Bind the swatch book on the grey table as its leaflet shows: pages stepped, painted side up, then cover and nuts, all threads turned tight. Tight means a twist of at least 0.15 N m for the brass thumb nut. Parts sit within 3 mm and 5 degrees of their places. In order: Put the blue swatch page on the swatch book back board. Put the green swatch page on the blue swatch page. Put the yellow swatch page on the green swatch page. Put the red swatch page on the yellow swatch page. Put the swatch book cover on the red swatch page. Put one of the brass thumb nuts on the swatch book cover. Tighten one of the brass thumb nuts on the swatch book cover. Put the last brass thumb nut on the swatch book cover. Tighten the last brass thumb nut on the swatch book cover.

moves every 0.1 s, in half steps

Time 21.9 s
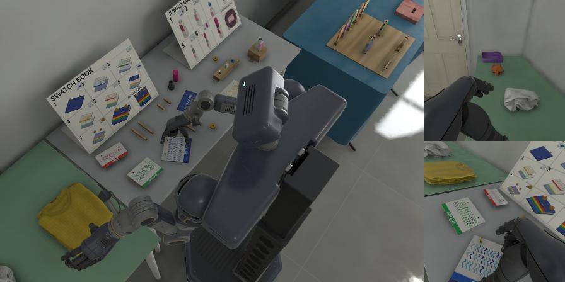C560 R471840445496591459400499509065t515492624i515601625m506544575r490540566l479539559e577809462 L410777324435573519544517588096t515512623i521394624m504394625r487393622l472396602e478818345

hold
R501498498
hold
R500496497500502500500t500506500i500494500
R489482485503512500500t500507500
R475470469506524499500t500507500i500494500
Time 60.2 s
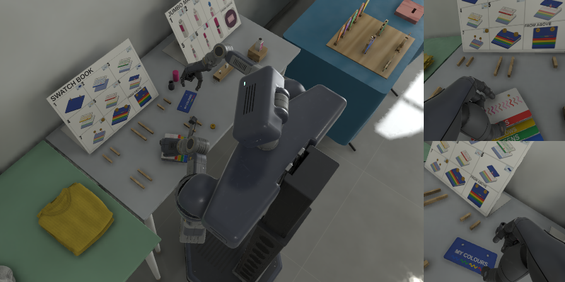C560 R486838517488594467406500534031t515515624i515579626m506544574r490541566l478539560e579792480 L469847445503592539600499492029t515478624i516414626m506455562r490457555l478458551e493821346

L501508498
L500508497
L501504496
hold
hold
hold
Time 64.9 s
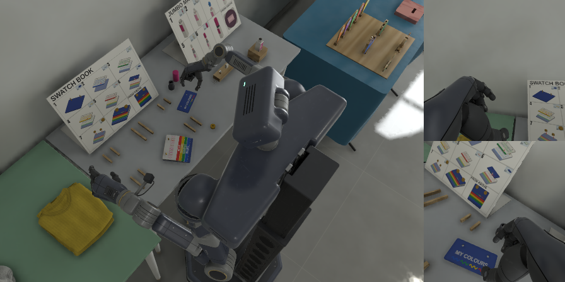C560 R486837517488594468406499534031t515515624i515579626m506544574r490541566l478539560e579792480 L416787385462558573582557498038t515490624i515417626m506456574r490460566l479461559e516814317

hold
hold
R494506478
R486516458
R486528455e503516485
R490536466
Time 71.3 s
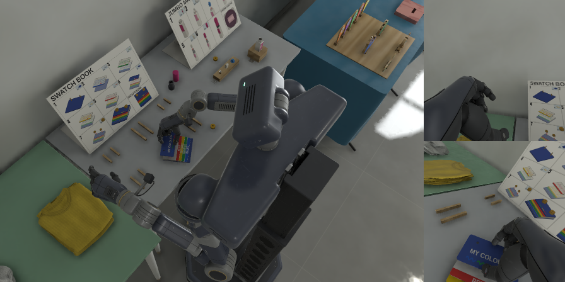C560 R465842447495592461400499509024t515519625i516573626m506545565r490542558l478541552e571804469 L416787385462557573582557498038t515490624i515417626m506456574r490460566l479461559e516814317

L503500500500500500500
hold
L501498498
R503500500
R510504497
R515506493500502497500
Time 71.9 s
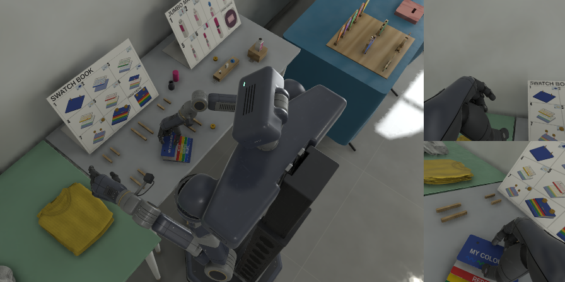C560 R466842446495592461400499510024t515519625i516573626m506545565r490542558l478541552e571805469 L416787385462557573582557498038t515490624i515417626m506456574r490460566l479461559e516814317

R512506494
R505506496500500500500
R501508498
R501508498
R503508500
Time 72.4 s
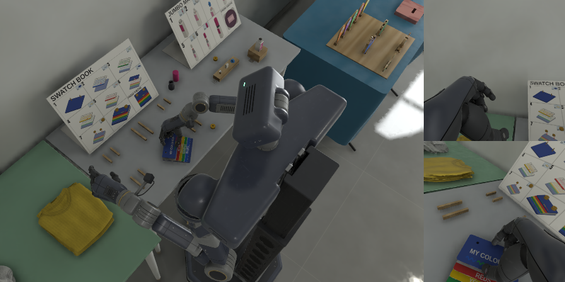C560 R467845446496592461401499510024t515519625i516573626m506545565r490542558l478541552e572806467 L416787385462557573582557498038t515490624i515417626m506456574r490460566l479461559e516814317

R503506500
R501506498
R501506498
hold
hold
hold
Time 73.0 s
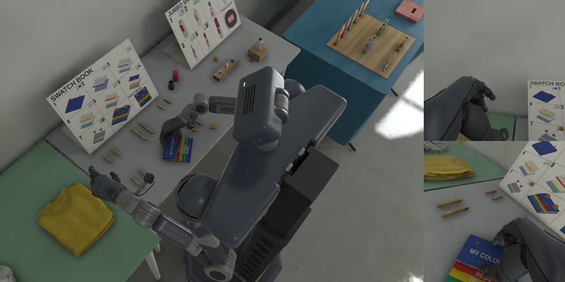C560 R467846446496592461401500510024t515519625i516573626m506545565r490542558l478541552e573806467 L416787385462557573582557498038t515490624i515417626m506456574r490460566l479461559e516814317

R501502498
R501504498
R501506498
R501506498
hold
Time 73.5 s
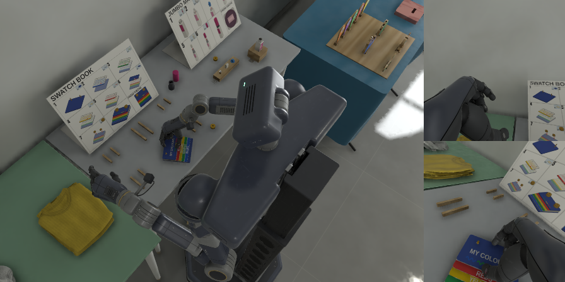C560 R467848446496592461401500510024t515519625i516573626m506545565r490542558l478541552e573806466 L416787385462557573582557498038t515490624i515417626m506456574r490460566l479461559e516814317

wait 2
Rt500507499i500493499m500500501r500500501l500500501
Rt500503499i500498499m500499504r500500503l501499503
Rt500499500i500502500m500499508r500499504l500499503
Rt500497500i500504500m500499508r501497504l501498506
Ri500504500r500498504
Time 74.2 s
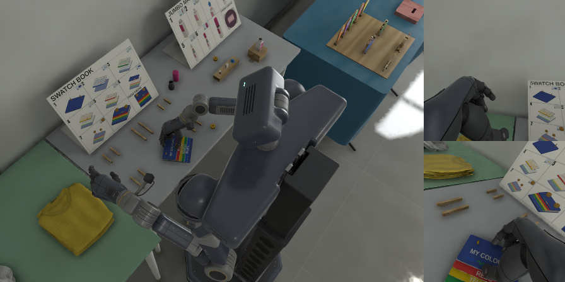C560 R467848446496592461401500510025t515519624i515574626m506543572r490541562l478540556e573806466 L416787385462557573582557498038t515490624i515417626m506456574r490460566l479461559e516814317

Rr500499503l501499503
Rl500500501
Rr500501502
R502496501
R502488501
R501478498
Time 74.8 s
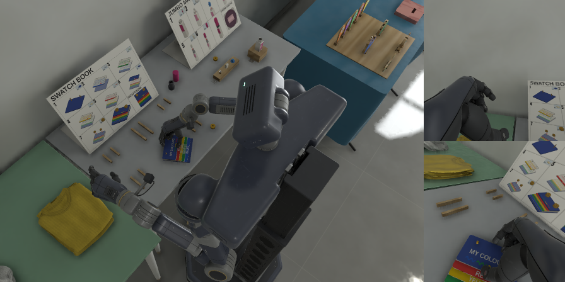C560 R467847446496592461401500510029t515516625i515577626m506543574r490540566l479539559e573806467 L416787385462557573582557498038t515490624i515417626m506456574r490460566l479461559e516814317

R501470498
R501462498e496488519
R501454498
R501462498
R501480498
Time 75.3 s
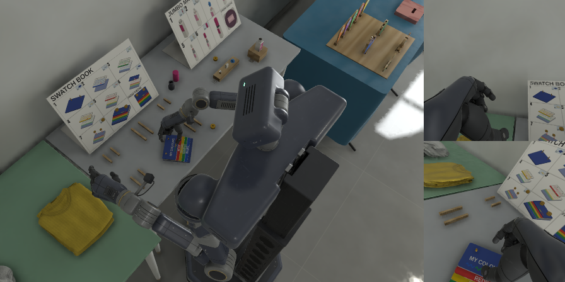C560 R467837446496592461401499510029t515516625i515577626m506543574r490540566l479539559e572804470 L416787385462557573582557498038t515490624i515417626m506456574r490460566l479461559e516814317

hold
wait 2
Ri500501500m500500501
Rt500493501i501508501m499501512
Rt500483501i504517501m499511532
Rt500476499i507524499m499539546
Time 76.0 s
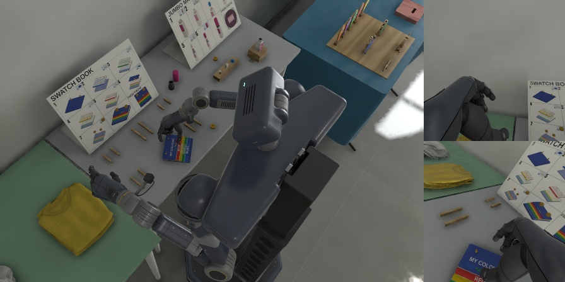C560 R467836446496592461401499510041t515509626i517586627m505544588r490540566l479539559e571803471 L416787385462557573582557498038t515490624i515417626m506456574r490460566l479461559e516814317

Rt500479497i506519498m500559537
Ri505511498m501544519
Ri502504499m501525502
Rm501511499
Rt500499500
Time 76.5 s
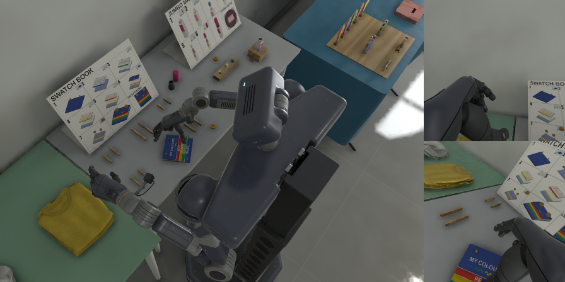C560 R467836446496592461401500510096t515489623i524606624m506602625r490540566l479539559e571803471 L416787385462557573582557498038t515490624i515417626m506456574r490460566l479461559e516814317

hold
hold
R522488511506492502500t500511502i500495501m500494500
R544476525512482507500t500517501i500488501m500488500
R561476535516476509500t500516501i500487501m500488500
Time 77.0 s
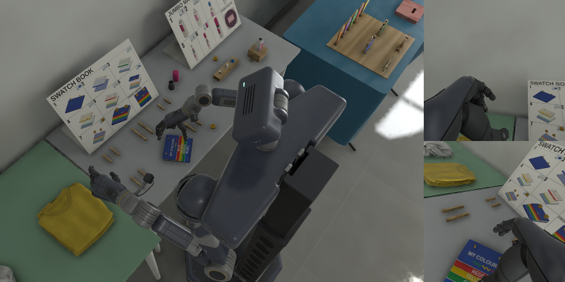C560 R471834449496594465400497504087t515497625i523599626m506600625r490540566l479539560e576802471 L416787385462557573582557498038t515490624i515417626m506456574r490460566l479461559e516814317

R572484538517472507500t500511500i500489500m500488500
R575490540518470506500t500513500i500489500m500488500e561470508
R573496539518468506500t500514500i500490500m500488500
R572500540516468505500t500513500i500489500m500488500
R574500542518470503500t500510500i500489500m500488500
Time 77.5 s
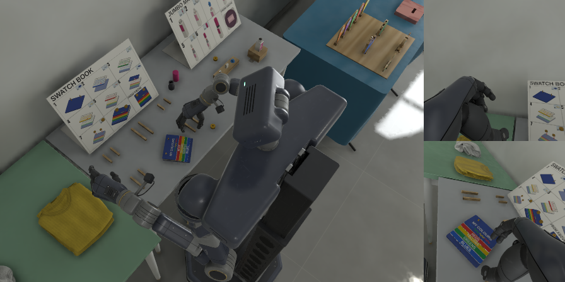C560 R491832460497598480403492475048t515518624i523581626m506581625r490540566l479539560e592795471 L416787386462557573582557498038t515490624i515417626m506456574r490460566l479461559e516814317

R575504540519470501500t500502500i500489500m500489500
R573510539517468500500t500502500i500494500m500495500
R566520536516470502500t500499500i500499500m500499500
R555530530514474501500t500507499i500497499m500498499r500500499l500500499
R541532522513478499500t500502500i500498500m500498500r500499500l501500500e520486497
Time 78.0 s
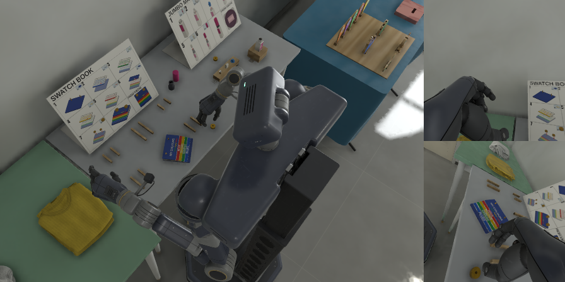C560 R509836471499600495414497449034t515523624i523571626m506572625r490540566l478539559e604791468 L416787386462557573582557498038t515490624i515417626m506456574r490460566l479461559e516814317

R529528514511482498500t500504499i500496499m500497499r500500499e512488501
R515516506t500498500i501500500m500500501r500500501l500500501
Ri500501500
hold
R501498498
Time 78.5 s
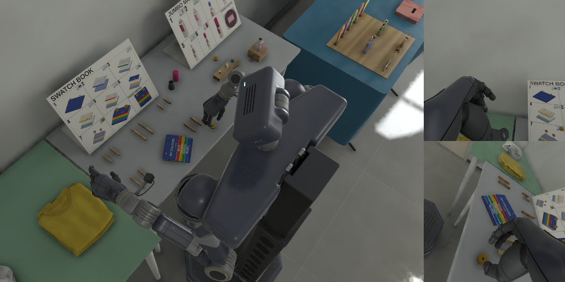C560 R513840473500600500418500443032t515524624i524570625m506570626r490540566l478539560e605789468 L416787386462557573582557498038t515490624i515417626m506456574r490460566l479461559e516814317

R501502498
R502516501
R502532504
R502534504
R500530500
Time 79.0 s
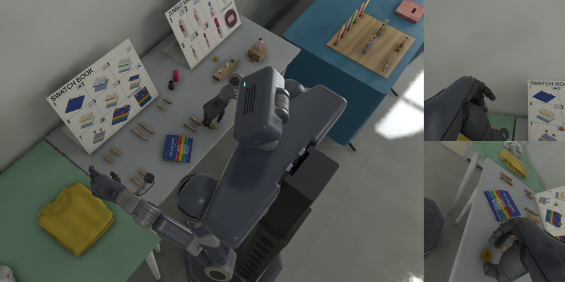C560 R513847474500600500418500443032t515524624i523570625m506570626r490540566l478539560e604791466 L416787386462557573582557498038t515490624i515417626m506456574r490460566l479461559e516814317

R501526498
R502520497
R501514498
R501510498
R501506498
